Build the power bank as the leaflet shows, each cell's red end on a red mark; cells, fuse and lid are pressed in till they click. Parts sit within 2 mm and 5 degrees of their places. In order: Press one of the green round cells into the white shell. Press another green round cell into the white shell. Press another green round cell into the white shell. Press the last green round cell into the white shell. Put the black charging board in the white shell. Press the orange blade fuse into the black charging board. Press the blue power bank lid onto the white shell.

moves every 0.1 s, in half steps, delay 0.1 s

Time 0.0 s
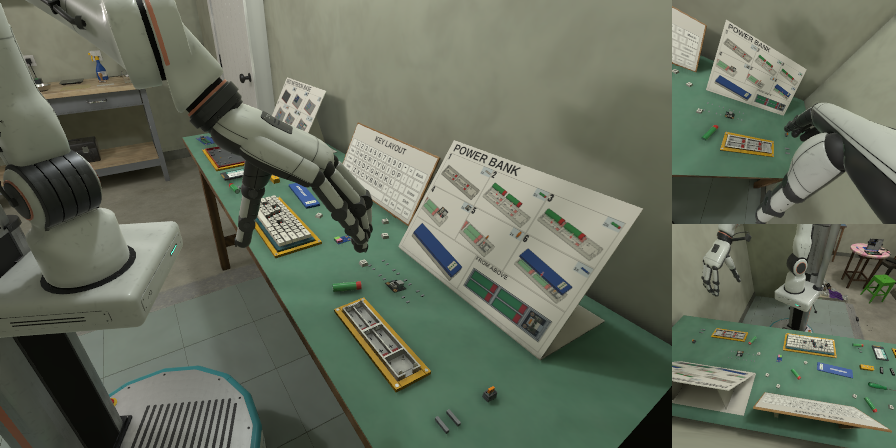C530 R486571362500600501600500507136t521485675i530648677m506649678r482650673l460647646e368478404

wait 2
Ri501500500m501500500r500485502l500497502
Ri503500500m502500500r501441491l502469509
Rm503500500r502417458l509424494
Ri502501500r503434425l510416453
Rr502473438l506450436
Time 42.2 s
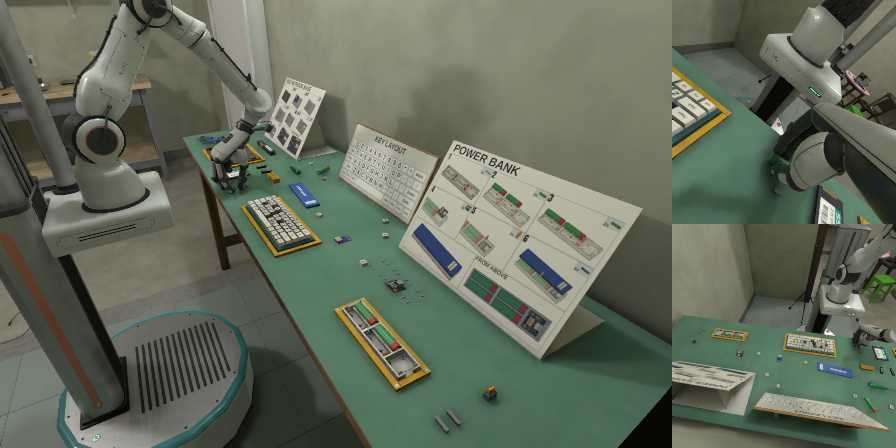C530 R409634548500600500416500445015t522547677i534583679m509583679r486557594l470555585e383496519

Rt501511497i499496498m500494498r500500496l501500496
Rt501514496i499494498m499494497r500500496
Rr500500496l501501496
Ri499494498m499494497r500500496l501501496
Rm500494498r500500496
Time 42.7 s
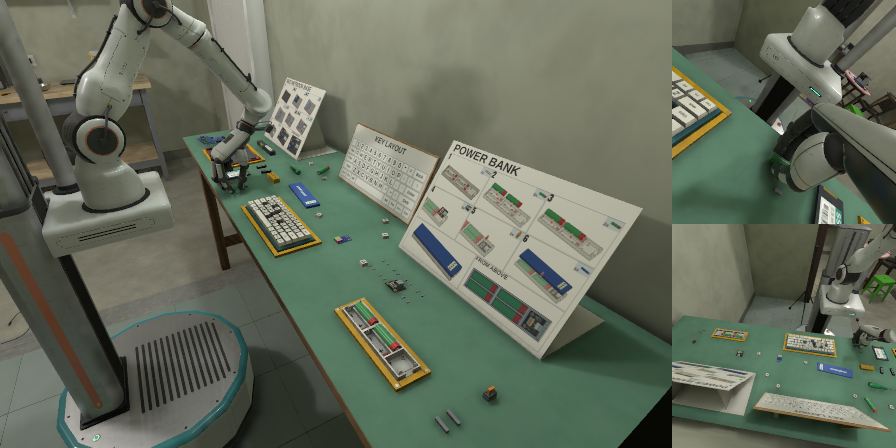C530 R409634548500600500416500445013t522548676i534583678m509582678r486557589l470556580e383496519

Rr500501496l500501497
Rr500501496l500501497
hold
Rr499501497l500501497
hold
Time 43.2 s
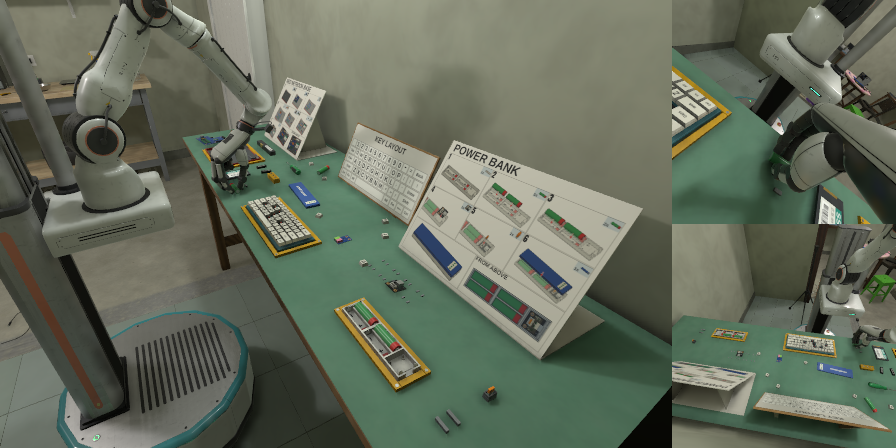C530 R409634548500600500416500445013t522548676i534582678m509582678r487557583l470557575e383496519

Rr499502498l500501498
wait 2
R500496498r500502499l500501499
R500480498
R500456498
R497426496
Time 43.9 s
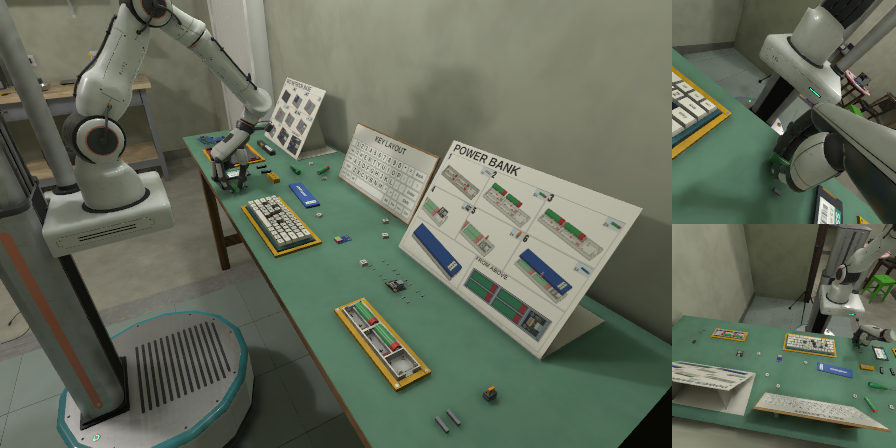C530 R409633548500600500416500445013t522548676i534582678m509582678r486560580l469560572e383495519

R493408493
R475410472498496500500
R460424446498488500500
R472456414500470498500
R500484390503456495500
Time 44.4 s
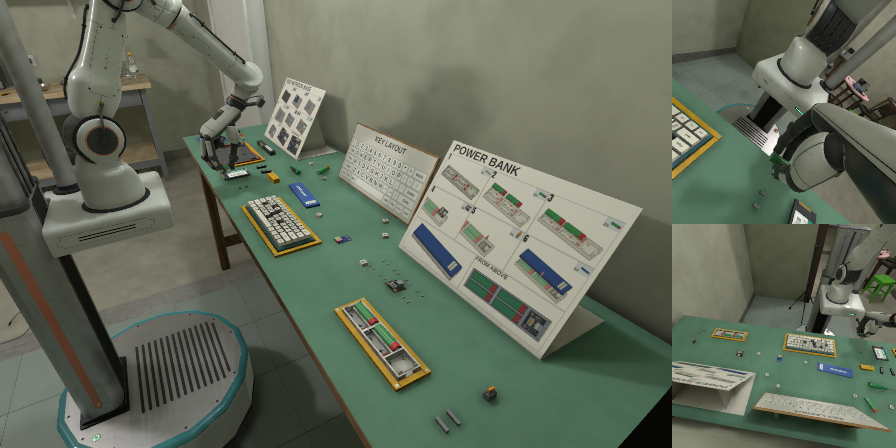C530 R404611542500600501419501442013t522548676i534582678m509582678r486561580l469560572e370485506

R534498384505446495500
R559498390507444493500
R570500394507444493500
R574500393507442493500
R574498393507442493500
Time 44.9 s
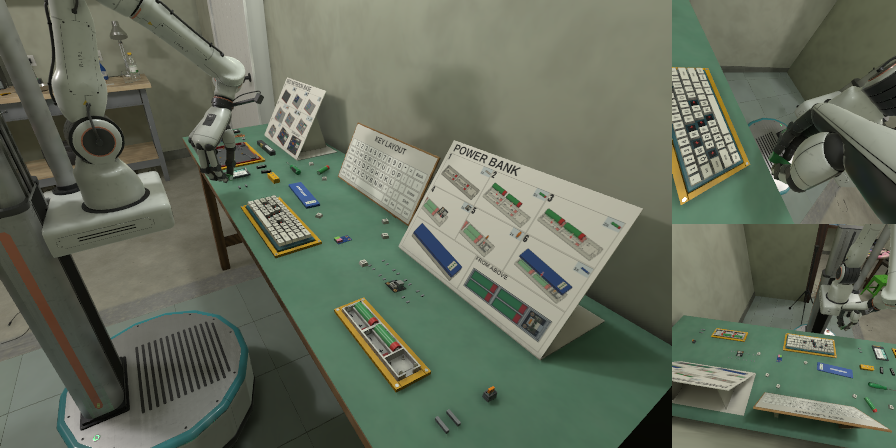C530 R414610514504599512455512411013t522548676i534582678m509582678r486561580l469560572e357479489

R576498391509440494500
R574500391509440496500
R574500393509442496500
R575498397508444497500
R575498397508446497500
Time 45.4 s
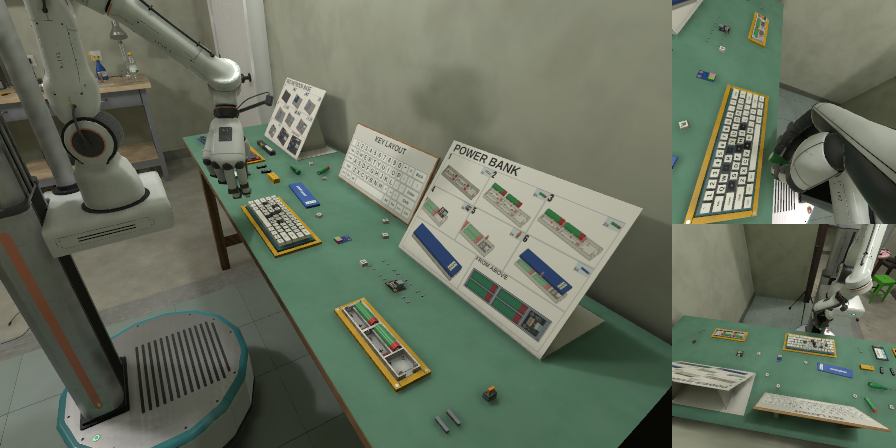C530 R434610487496597526508526404013t522548676i534582678m509582678r486561580l469560572e348478482

R573500399506446499500
R573500399502446498500
R573498399495444495500
R572498402488444490500
R572498402483444483500
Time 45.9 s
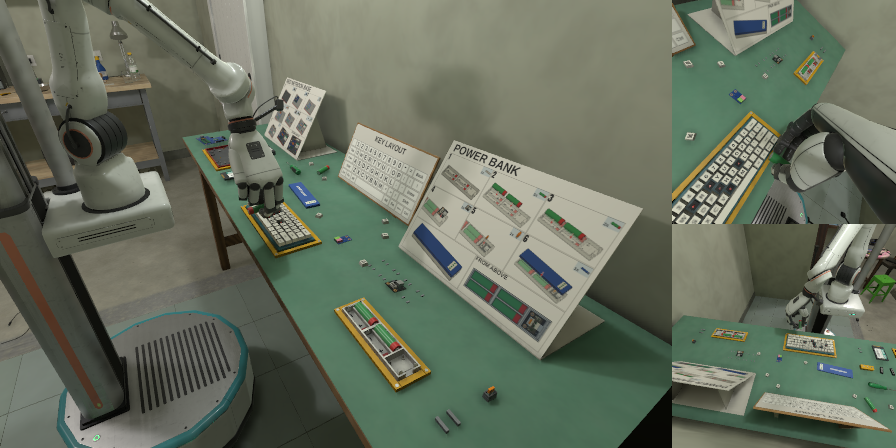C530 R454610461481594527555533423013t522548676i534582678m509582678r486561580l469560572e360479479

R572498402482444479500
R557496421486454480500
R540496440489466484500
R532498450491474485500
R530500452493476485500
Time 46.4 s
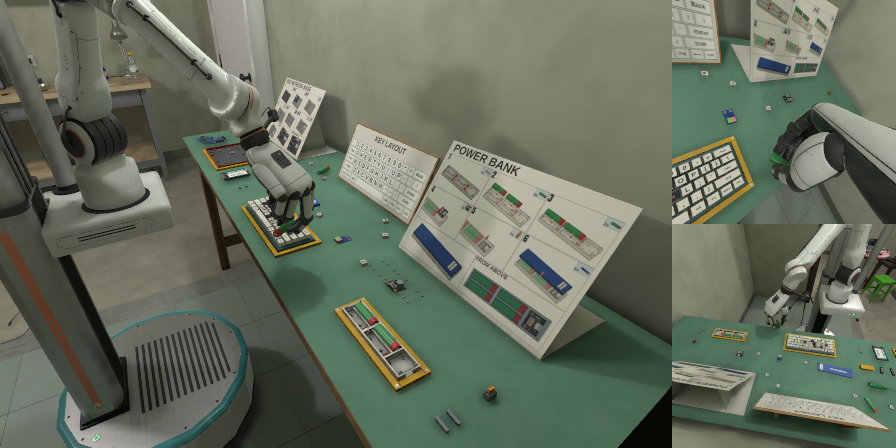C530 R471610438485599508587517454013t522548676i534582678m509582678r486561580l469560572e370482473

R530500452494476487500
R525500457496476489500
R525500459496478489500
R525500459496478489500
R525498461498478488500
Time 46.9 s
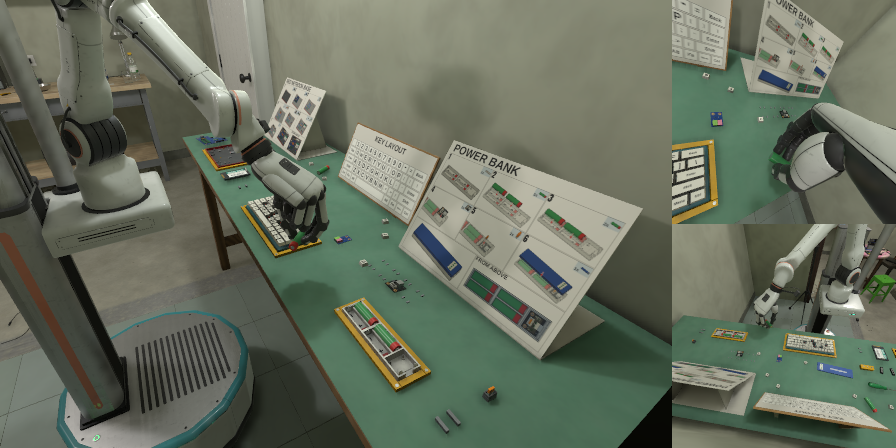C530 R479610425494600502597506475013t522548676i534582678m509582678r486561580l469560572e375484466

R527500457498478488500
R530500450500474488500
R535500445499470486500
R536500443499468484500
R541500436501464484500
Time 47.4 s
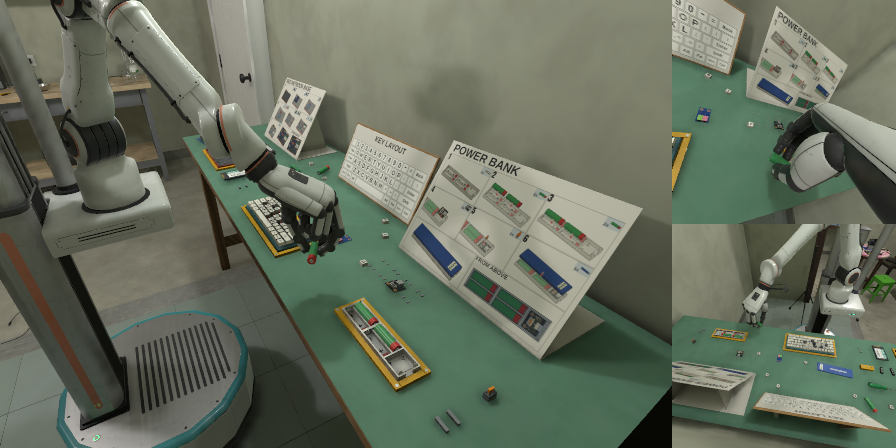C530 R488610413504600500600496499013t522548676i534582678m509582678r486561580l469560572e382489457

R551500422505458481500
R552508417507456481500
R544526427507462482500
R540538438505466485500
R528550454506474487500
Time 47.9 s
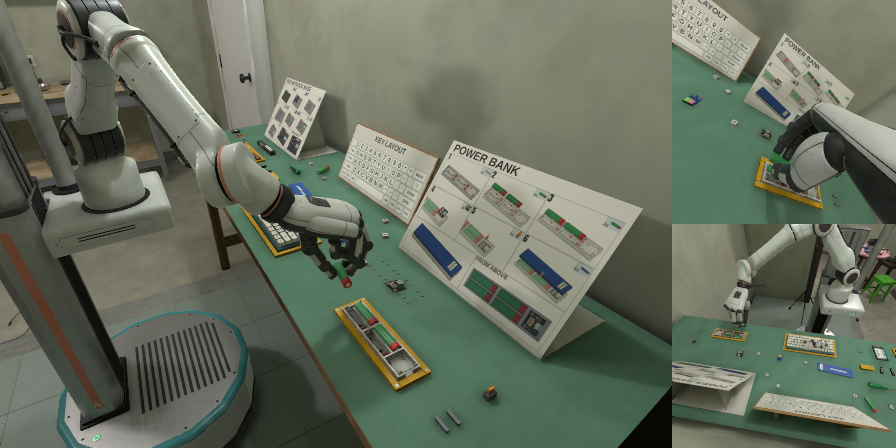C530 R502612394518598507592481535013t522548676i534582678m509582678r486561580l469560572e395508436

R516562475504486491500
R504560491501496496500
R500542500
R498522500
R498508500
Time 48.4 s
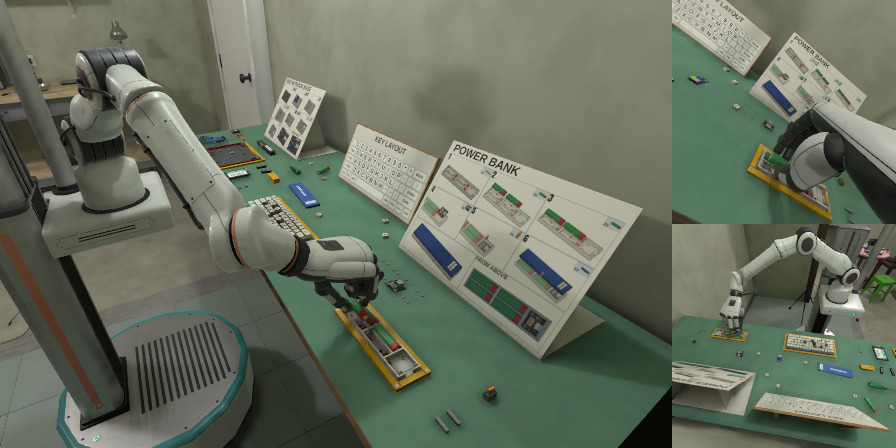C530 R507625388522597513585474546013t522548676i534582678m509582678r486561580l469560572e402525425

hold
R498498502
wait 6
R498498502
hold
hold
hold
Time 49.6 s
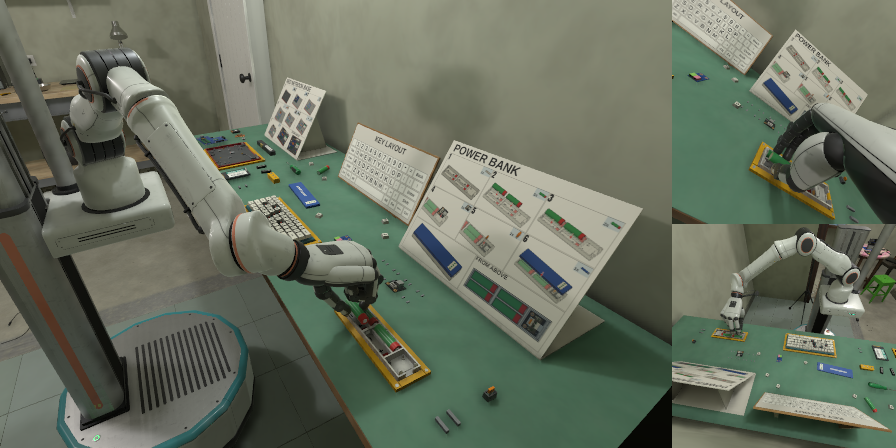C530 R507627388523597512585474546013t522548676i534582678m509582678r486561580l469560572e402526425

R499500504500498498500
R499504504496492499500
R499508504496490499500
R498510502
R498510502
R498506502
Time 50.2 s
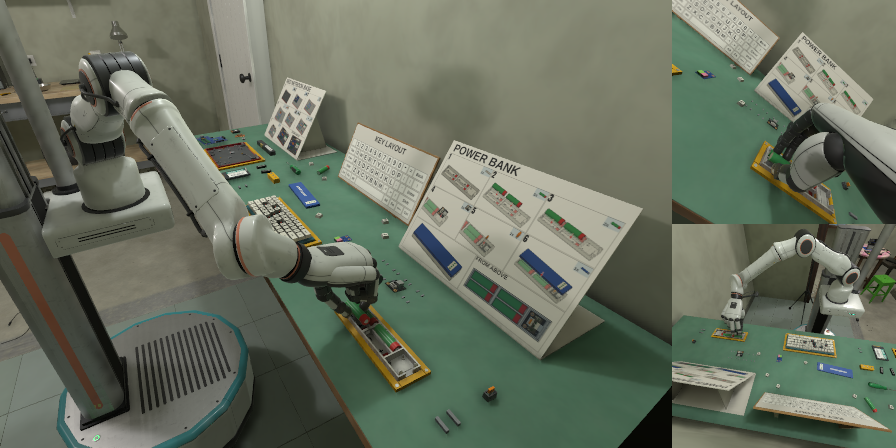C530 R507629388523597511583474550013t522548676i534582678m509582678r486561580l469560572e402527425

R498502502
R496504503
R496510503
R498498500
hold
